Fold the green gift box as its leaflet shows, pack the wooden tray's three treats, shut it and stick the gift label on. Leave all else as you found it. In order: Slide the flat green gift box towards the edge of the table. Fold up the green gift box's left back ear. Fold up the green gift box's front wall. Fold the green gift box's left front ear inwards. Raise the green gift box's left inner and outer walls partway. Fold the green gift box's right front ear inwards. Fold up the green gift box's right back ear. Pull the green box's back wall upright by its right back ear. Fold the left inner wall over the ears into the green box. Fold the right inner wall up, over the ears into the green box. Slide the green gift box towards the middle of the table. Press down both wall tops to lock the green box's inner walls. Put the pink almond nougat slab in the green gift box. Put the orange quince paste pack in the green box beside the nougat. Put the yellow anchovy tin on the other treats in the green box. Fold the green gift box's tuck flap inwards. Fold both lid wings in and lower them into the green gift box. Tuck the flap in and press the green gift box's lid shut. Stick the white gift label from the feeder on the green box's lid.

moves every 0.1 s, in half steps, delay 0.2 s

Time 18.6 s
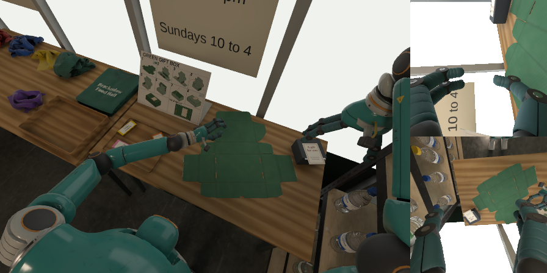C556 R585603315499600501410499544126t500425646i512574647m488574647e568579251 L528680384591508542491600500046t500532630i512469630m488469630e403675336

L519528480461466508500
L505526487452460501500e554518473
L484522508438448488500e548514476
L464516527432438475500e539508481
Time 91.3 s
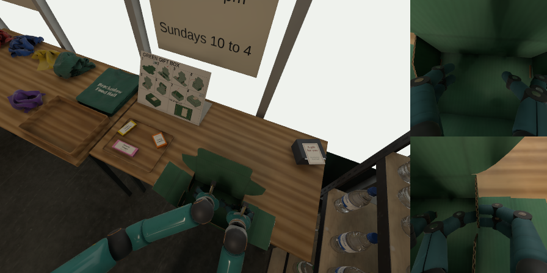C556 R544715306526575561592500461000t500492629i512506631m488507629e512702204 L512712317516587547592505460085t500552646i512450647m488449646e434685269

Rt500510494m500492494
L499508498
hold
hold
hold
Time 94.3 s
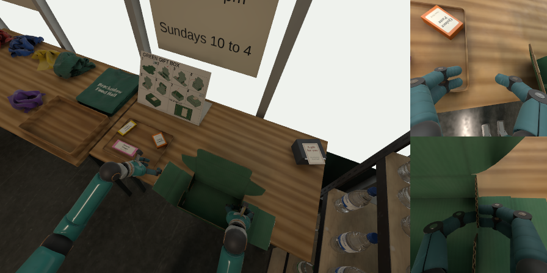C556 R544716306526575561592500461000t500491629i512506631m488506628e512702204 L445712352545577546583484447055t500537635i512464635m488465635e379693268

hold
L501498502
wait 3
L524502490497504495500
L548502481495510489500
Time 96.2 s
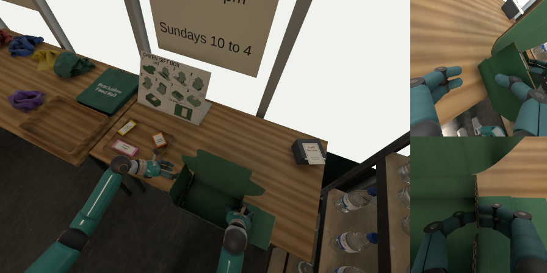C556 R544716306526575561592500461000t500491629i512506631m488506628e512702204 L474702341579560515552449431055t500537635i512464635m488465635e393692272

L557506476495510489500
L557512475498502496500t500501500
L545518478504492509500
L533524482510482520500t500503502
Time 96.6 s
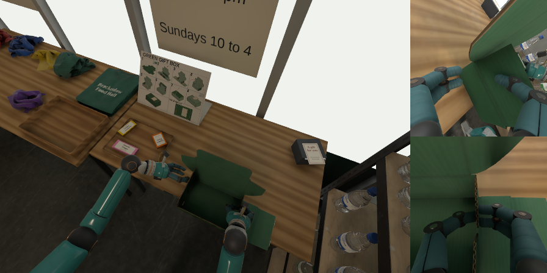C556 R544716306526575561592500461000t500491629i512506631m488506628e512702204 L486701336587549501536438430054t500535633i512464635m488465635e400692272

L523526484510478526500t500504502
L516526488511476528500t500503502
L509524491513476527500
L506524490513478527500
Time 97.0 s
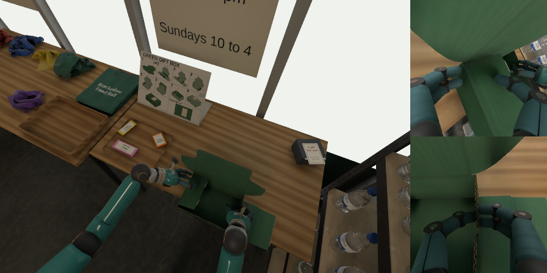C556 R544716306526575561592500461000t500491629i512506631m488506628e512702204 L494706332581558512549446431054t500536634i512464635m488465635e403695268

L503524492513478527500
Rt500509497m500491492 L502522495512478525500t500499500e513504494
L501514497508486516500
Lt500498499
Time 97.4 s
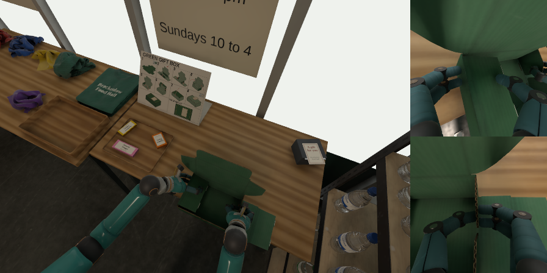C556 R544716306526575561592500461000t500491629i512506631m488506628e512702204 L495711330564570531569465437056t500538635i512464635m488464635e406697265

hold
hold
Rt500511494i500486492m500490491 L495514494498494510500t500499500i500505495m500505495
Rt500515492i500484490m500488489 L491526487494488521500
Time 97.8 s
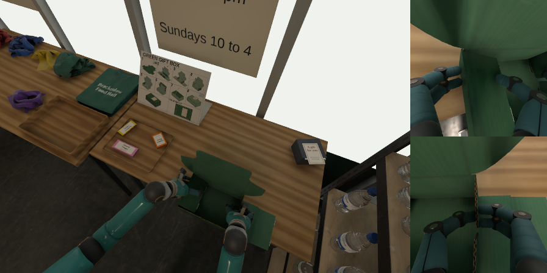C556 R544716306526575561592500461000t500491630i512506630m488506627e512702204 L495712330557573537575472440056t500537634i512464635m488464635e407697265

Rm500487489 L493528486492486524500i500505496m500504496
L492524493493488526500i500504499m500504499
R500510504496500502500 L492520497493488526500i500505500m500505500
R500510504495500503500 L493516499491488527500i500505500m500505500
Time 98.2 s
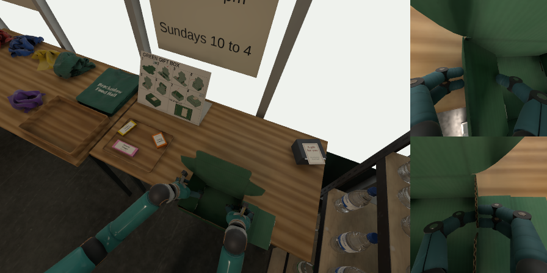C556 R544716306526575561592500461000t500491630i512506630m488506627e512702204 L493716328546580538582479447051t500538634i512469631m488469631e410697265

R502508504495500503500 L491514500491488527500i500505500m500505500
R502508504495500503500 L491512500493490526500i500505500m500505500
R502508504495500503500 L493508499493492526500i500505500m500505500
R502508504495500503500 L493506499495492522500i500505500m500505500
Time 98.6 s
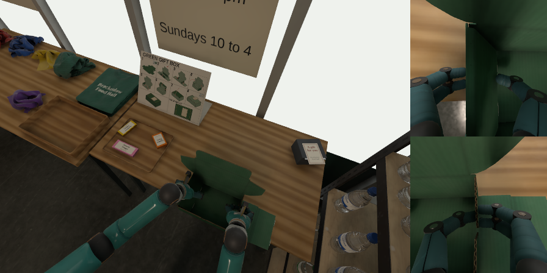C556 R544716306525576560592500461000t500491630i512505630m488506627e512702205 L491720327526590536589493455046t500538634i512475631m488475631e416693268

L494504501499494516500i500505500m500505500
L495504503501498511500i500505500m500505500
L495502503501498506500i500505500m500505500
L495502503i500505500m500505500
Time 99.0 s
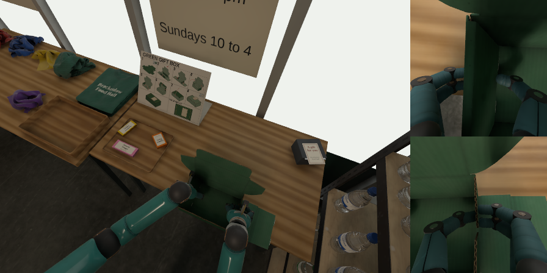C556 R544716306525577559592500461000t500491630i512505630m488506627e512701206 L489721326509594534592506460040t500538634i512480631m488480631e422690271

L495502504t500499500i500505500m500505500
L495500504i500500499m500505500
L495500503499502498500i500499500m500502500
L496500502498502496500t500488494i500505497m500504497
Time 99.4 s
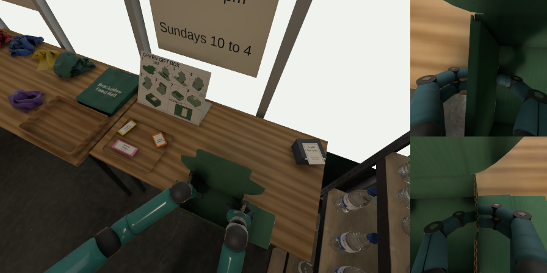C556 R544716306525577559592500461000t500491630i512505630m488506627e512701206 L488721327506594534592508461035t500538634i512486631m488486631e422689271

L497498504498502496500t500479491i500511495m500509494
L497498504498502496500t500475488i500515492m500513492
L499498503498502496500t500481492m500512493
L500500500498502496500t500483491
